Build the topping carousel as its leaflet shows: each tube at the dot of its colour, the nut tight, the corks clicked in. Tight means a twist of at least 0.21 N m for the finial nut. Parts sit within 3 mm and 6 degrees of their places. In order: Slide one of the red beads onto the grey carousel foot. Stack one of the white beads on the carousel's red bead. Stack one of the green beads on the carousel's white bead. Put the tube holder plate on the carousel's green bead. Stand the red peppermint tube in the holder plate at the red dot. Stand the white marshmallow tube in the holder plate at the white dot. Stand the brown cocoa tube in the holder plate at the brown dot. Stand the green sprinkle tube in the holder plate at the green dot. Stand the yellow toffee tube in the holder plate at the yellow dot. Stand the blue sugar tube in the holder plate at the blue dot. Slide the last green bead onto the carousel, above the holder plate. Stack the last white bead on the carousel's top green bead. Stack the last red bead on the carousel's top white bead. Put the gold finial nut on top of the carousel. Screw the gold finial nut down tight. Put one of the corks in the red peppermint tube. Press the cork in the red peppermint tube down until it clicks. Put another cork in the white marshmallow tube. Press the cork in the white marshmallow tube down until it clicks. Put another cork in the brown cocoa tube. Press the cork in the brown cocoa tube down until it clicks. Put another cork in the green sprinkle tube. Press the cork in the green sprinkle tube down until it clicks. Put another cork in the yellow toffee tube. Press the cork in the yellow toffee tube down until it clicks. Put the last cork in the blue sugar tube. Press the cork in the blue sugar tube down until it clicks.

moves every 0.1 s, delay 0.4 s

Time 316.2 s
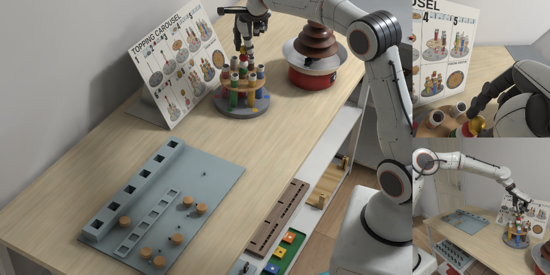C541 R532765669500600500493500600000t504552677i538581679m509563599r486559588l469558580e599684554

Rt514509497i493490496
R501499499t514511497i494489496
Rt512512497i495488496
hold
Rt503499500i498502500
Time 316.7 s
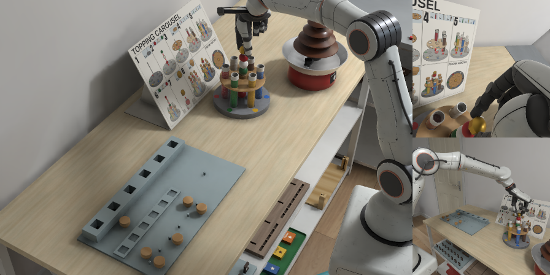C541 R532765669500600500492500600009t512545677i528587679m509563599r486559588l469558580e599684554

Rt501496500i499504500
Rt499496500i501504500
Rt493499500i507501500
Rt486504499i514497500
Rt483508500i516493500
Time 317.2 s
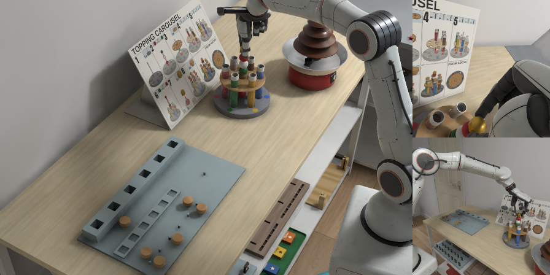C541 R532765669500600500492500600014t520542677i522590679m510563599r486559588l469558580e599684554

Rt488509499i511491499
Rt498510500i503491499
Rt506511499i496489498
Rt510512499i494488497
Rt511508499i494491497
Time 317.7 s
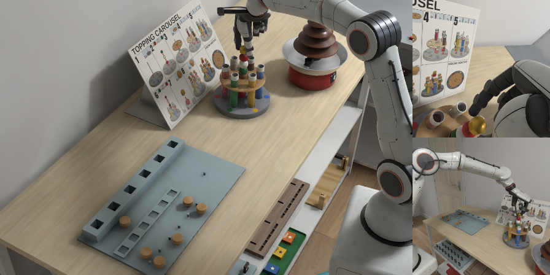C541 R532765669500600500492500600006t502547677i540585679m509563599r486559588l469558580e599684554

Rt511507499i494492497
Rt512507499i494492497
Rt513507498i494492496
Rt513508497i493492496
Rt514509497i493491496
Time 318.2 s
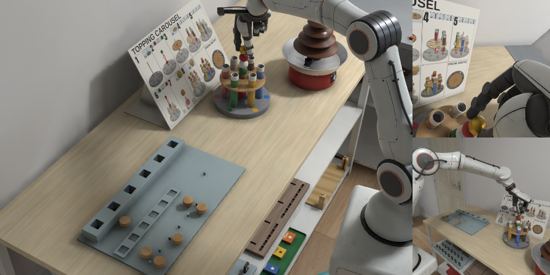C541 R532765669500600500492500600001t504550677i537582679m509563599r486559588l469558580e599684554

Rt514511497i493490496
Rt512513497i494489497
Rt509514496
Rt502500499i497500499
Rt500497499i499503499
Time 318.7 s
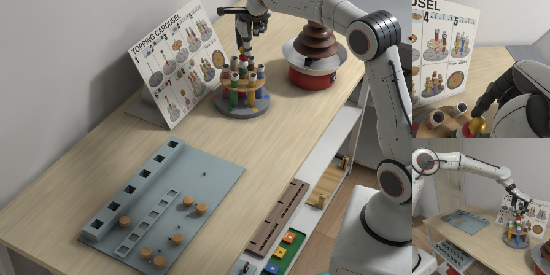C541 R532765669500600500492500600010t515544677i527588679m509563599r486559588l469558580e599684554

Rt499496500i500504500
Rt495498500i504502500
Rt488502500i511499500
Rt483507500i515494500
Rt485509500i514492500
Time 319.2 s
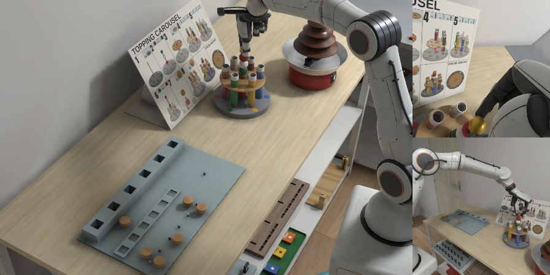C541 R532765669500600500492500600015t521541677i522591679m510563599r486559588l469558580e599684554

Rt494509500i507491500
Rt504510499i499490498
Rt510512499i494488497
Rt511508500i494492498
hold
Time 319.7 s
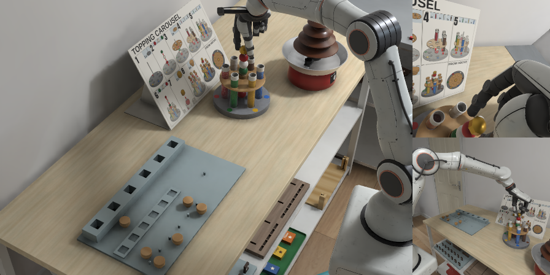C541 R532765669500600500492500600004t501549677i541584679m509563599r486559588l469558580e599684554

Rt511507499i495493497
Rt511508498i494493497
Rt513508497i493493496
Rt513508497i493492496
Rt513510497i493491496
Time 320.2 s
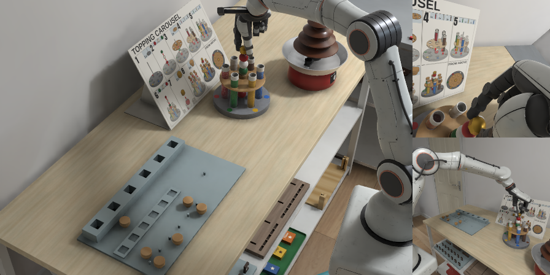C541 R532765669500600500492500600001t506550678i537581679m509563599r486559588l469558580e599684554

Rt512511496i494490496
Rt511512496i495489496
Rt505500500i496501500
Rt502498500i498503500
Rt501496500i500505500
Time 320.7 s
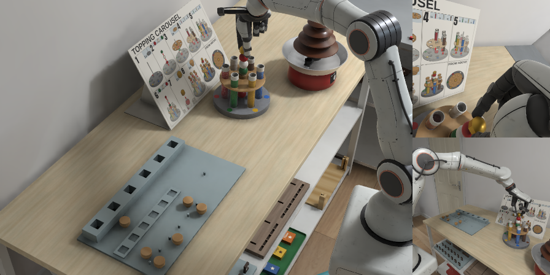C541 R532765669500600500492500600010t516544677i526587679m509563599r486559588l469558580e599684554

Rt498497500i503503500
Rt491500500i508500500
R501500499t484505500i514495500
Rt483509500i515492500
Rt490509500i510492500
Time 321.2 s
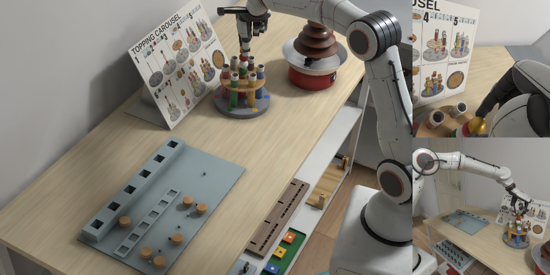C541 R532765669500600500492500600016t520540677i523592679m510563599r486559588l469558580e599684554

Rt500510499i501491499
Rt508512498i495489497
Rt510512498i493488496
Rt511507500i495492498
Rt511506500i495492498
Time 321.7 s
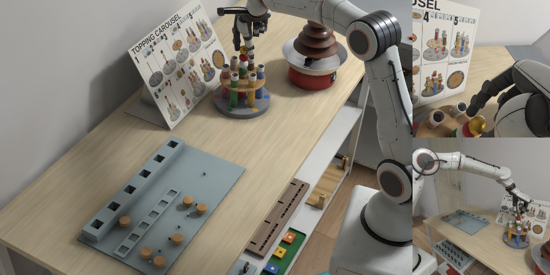C541 R532765669500600500492500600001t502550677i540582679m509563599r486559588l469558580e599684554

R501498499t512507499i495492497
Rt513507498i494492496
Rt514508497i493492496
Rt514509497i492491496
Rt514511497i493490496
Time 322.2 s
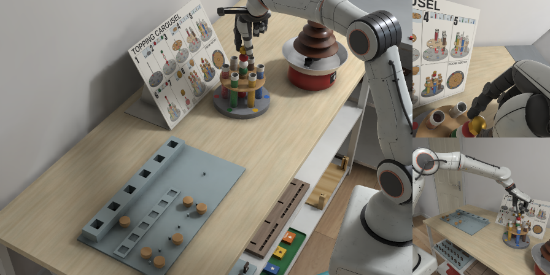C541 R532765669500600500492500600002t506550677i536583679m509563599r486559588l469558580e599684554

Rt512512496i495489496
Rt510513496i497488496
Rt503499500i497501500
Rt501496500i499504500
Ri501504500
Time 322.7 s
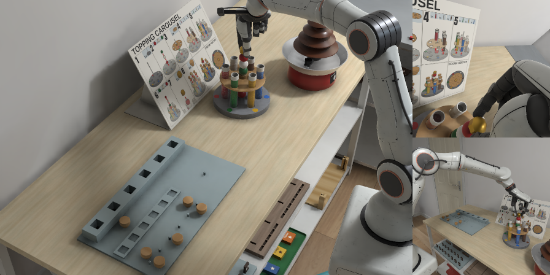C541 R532765669500600500492500600010t518544677i524588679m509563599r486559588l469558580e599684554

Rt494498500i506502500
Rt487502500i512498500
Rt483507500i516493500
Rt486509500i513491500
Rt495510499i504491499
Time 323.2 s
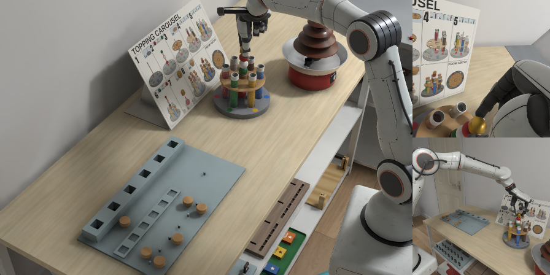C541 R532765669500600500492500600016t519540677i524592679m509563599r486559588l469558580e599684554

Rt505511499i497489498
Rt510512499i493488497
Rt511507500i494491498
Rt511507499
Rt512507499i495492497
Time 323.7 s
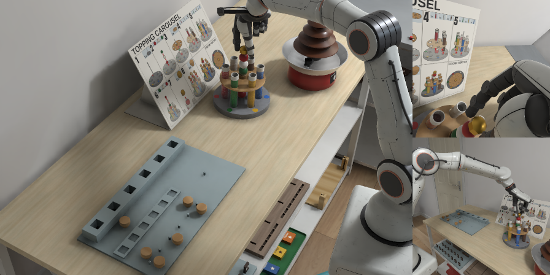C541 R532765669500600500492500600000t502552677i540581679m509563599r486559588l469558580e599684554

Rt513507498i494492496
Rt514508498i493492496
Rt514509497i493491496
Rt514510497i493490496
Rt513512497i494489496
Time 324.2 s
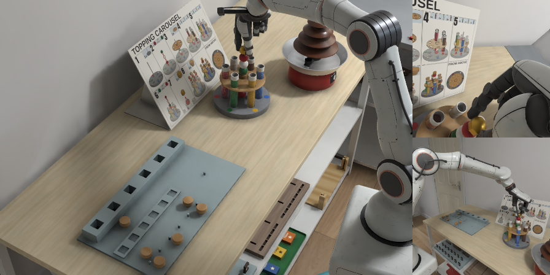C541 R532765669500600500492500600003t507549677i535584679m509563599r486559588l469558580e599684554

Rt510513496i495488496
Rt503500499i496500499
Rt500498499i498502499
Rt499496500i500503500
Rt496498500i504502500
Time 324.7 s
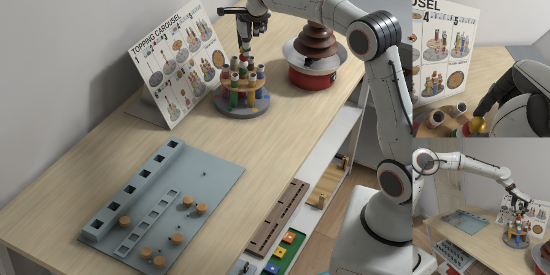C541 R532765669500600500492500600011t521544678i523589679m509563599r486559588l469558580e599684554

R501499499t489501500i510499500
Rt484506500i515495500
Rt484509500i514492500
Rt492509500i508492500
Rt502510499i500491498
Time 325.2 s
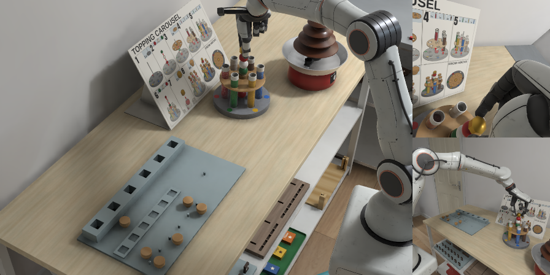C541 R532765669500600500492500600016t516540677i527592679m509563599r486559588l469558580e599684554

Rt509512499i495488497
Rt510511499i494488497
Rt511507500i495492498
Rt511507499i494493497
Rt512507498i494493496
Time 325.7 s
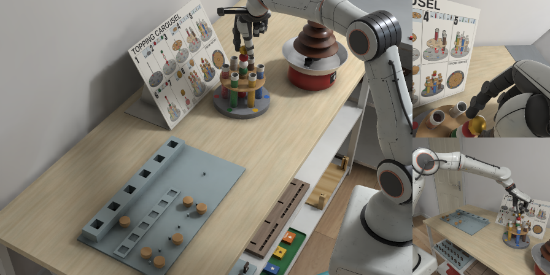C541 R532765669500600500492500600000t503552677i539580678m509563599r486559588l469558580e599684554

Rt512508497i493492496
Rt512508497i493492496
Rt513509497i493491497
Rt512511497i494490497
Rt511512497i495489497
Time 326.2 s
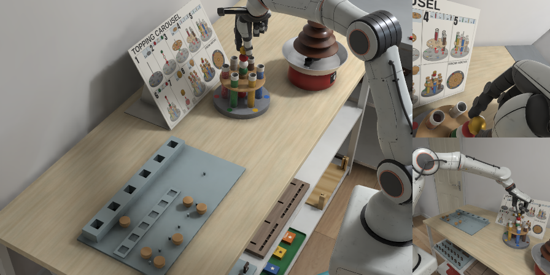C541 R532765669500600500492500600004t509548677i533584679m509563599r486559588l469558580e599684554

Rt509513496
Rt503498499i498502499
Rt501495499i499505499
Rt498496500i501504500
Rt492499500i507501500
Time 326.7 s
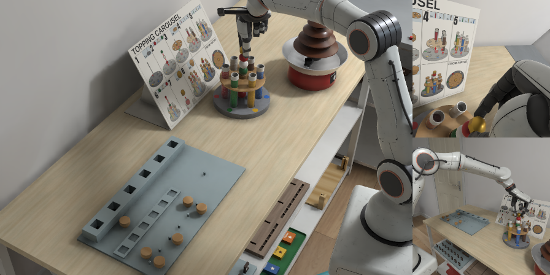C541 R532765669500600500492500600010t520544677i522588679m509563599r486559588l469558580e599684554

Rt486504500i514497500
Rt484508500i516492500
Rt489509500i511491500
Rt497510500i502491499
Rt506511499i496490498
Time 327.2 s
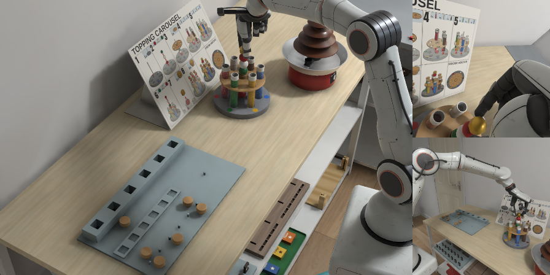C541 R532765669500600500492500600015t512541677i530591678m509563599r486559588l469558580e599684554

Rt510512499i494488497
Rt511507500i495491498
Rt511507499i495492497
Rt511507499i494493497
Rt512507498i493493496
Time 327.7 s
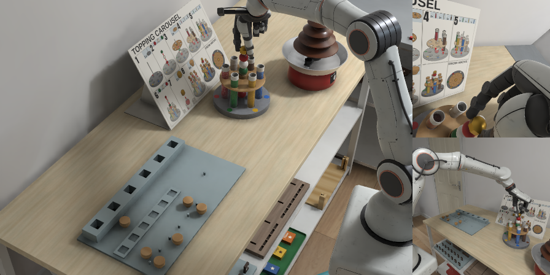C541 R532765669500600500493500600000t504552677i538580678m509563599r486559588l469558580e599684554

Rt513508497i493492496
Rt514509497i493491496
Rt513510497i493490497
Rt512512497i494489497
Rt511513496
